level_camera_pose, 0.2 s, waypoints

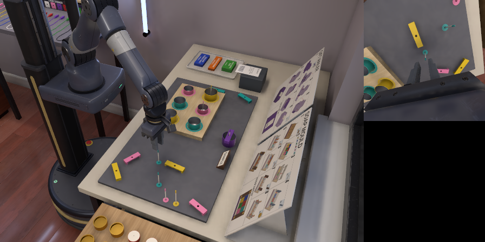R -87 859 829, 0 100 0, -54 0 -84, 23. Base. Camera 971, 0 67 74, 100 0 0
R478715457500600500446500416023 B500500500

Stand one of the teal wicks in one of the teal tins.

R478716457500600500446500416023 B500500499
